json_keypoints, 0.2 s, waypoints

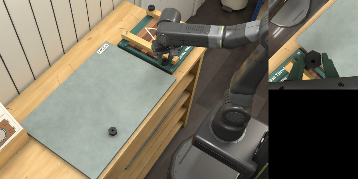R 395 41 130, 0 0 -100, 61 79 0, 35. Base. Camera -26 854 1175, 34 -48 -81, -82 -58 0
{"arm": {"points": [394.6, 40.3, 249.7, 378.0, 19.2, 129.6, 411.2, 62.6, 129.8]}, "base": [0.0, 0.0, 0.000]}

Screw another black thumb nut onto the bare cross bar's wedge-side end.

{"arm": {"points": [399.8, -19.4, 246.1, 392.0, -40.5, 126.2, 408.1, 0.8, 126.0]}}
